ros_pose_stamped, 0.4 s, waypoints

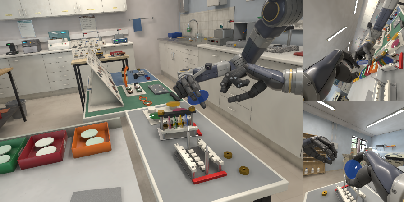R 430 -138 1033, -1 88 -48, 59 39 71, 50, tips 15 13 124, 24 82 126, 6 74 125, -10 43 56, -22 41 51. L 369 -72 1064, 71 -36 -60, -20 72 -67, 18, tips 15 -30 125, 24 -63 125, 6 -63 125, -10 -40 66, -22 -39 60. Base. Camera 712 428 1274, -21 -91 -35, -96 25 -8
right_pose: {position: {x: 0.4296, y: -0.1377, z: 1.0332}, orientation: {x: -0.266, y: -0.818, z: -0.484, w: 0.161}}
right_gripper: {position: 0.0502}
right_thumb: {thumb_x: 0.0146, thumb_y: 0.0130, thumb_z: 0.1240}
right_index: {index_x: 0.0243, index_y: 0.0820, index_z: 0.1255}
right_middle: {middle_x: 0.0065, middle_y: 0.0744, middle_z: 0.1248}
right_ring: {ring_x: -0.0099, ring_y: 0.0427, ring_z: 0.0561}
right_little: {little_x: -0.0218, little_y: 0.0411, little_z: 0.0513}
left_pose: {position: {x: 0.3687, y: -0.0719, z: 1.0639}, orientation: {x: -0.230, y: 0.864, z: -0.298, w: 0.334}}
left_gripper: {position: 0.0179}
left_thumb: {thumb_x: 0.0150, thumb_y: -0.0302, thumb_z: 0.1246}
left_index: {index_x: 0.0236, index_y: -0.0632, index_z: 0.1249}
left_middle: {middle_x: 0.0060, middle_y: -0.0630, middle_z: 0.1249}
left_ring: {ring_x: -0.0099, ring_y: -0.0400, ring_z: 0.0659}
left_little: {little_x: -0.0216, little_y: -0.0394, little_z: 0.0598}
base: {forward: 0.0000, left: 0.0000, turn_left: 0.000}

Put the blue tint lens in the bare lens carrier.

right_pose: {position: {x: 0.4284, y: -0.1299, z: 1.0313}, orientation: {x: -0.252, y: -0.816, z: -0.493, w: 0.164}}
right_gripper: {position: 0.0346}
right_thumb: {thumb_x: 0.0166, thumb_y: 0.0240, thumb_z: 0.1230}
right_index: {index_x: 0.0236, index_y: 0.0758, index_z: 0.1254}
right_middle: {middle_x: 0.0064, middle_y: 0.0699, middle_z: 0.1240}
right_ring: {ring_x: -0.0103, ring_y: 0.0421, ring_z: 0.0561}
right_little: {little_x: -0.0218, little_y: 0.0420, little_z: 0.0513}
left_pose: {position: {x: 0.3622, y: -0.1054, z: 1.0749}, orientation: {x: -0.135, y: 0.847, z: -0.278, w: 0.433}}
left_gripper: {position: 0.0182}
left_thumb: {thumb_x: 0.0150, thumb_y: -0.0300, thumb_z: 0.1239}
left_middle: {middle_x: 0.0060, middle_y: -0.0626, middle_z: 0.1249}
left_ring: {ring_x: -0.0100, ring_y: -0.0401, ring_z: 0.0660}
left_little: {little_x: -0.0213, little_y: -0.0395, little_z: 0.0595}
base: {forward: 0.0000, left: -0.0001, turn_left: 0.000}
